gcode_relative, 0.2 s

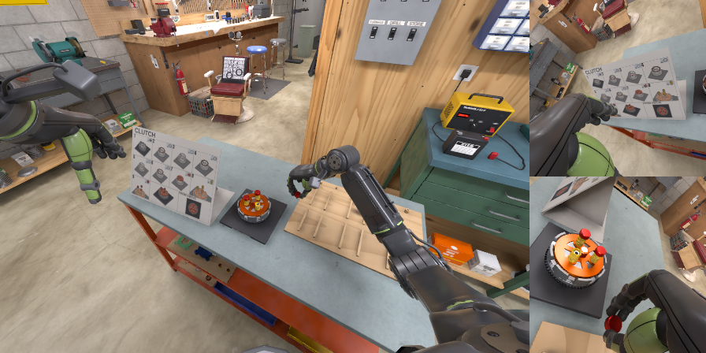R 540 -237 145, 0 0 -100, 82 58 0, 15, tips 15 32 124, 24 61 126, 6 63 125, -10 43 56, -22 42 51. L 424 193 427, 0 0 -100, -100 0 0, 96, tips 15 12 123, 21 -106 124, 4 -106 125, -13 -107 122, -28 -104 102. Base. Camera 105 -19 657, 72 -16 -67, -22 -97 0

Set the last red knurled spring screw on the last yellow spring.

T1 G91 G1 X8.1 Y46.4 Z0.1 A-0.3 B0.2 C4.3 S0.0
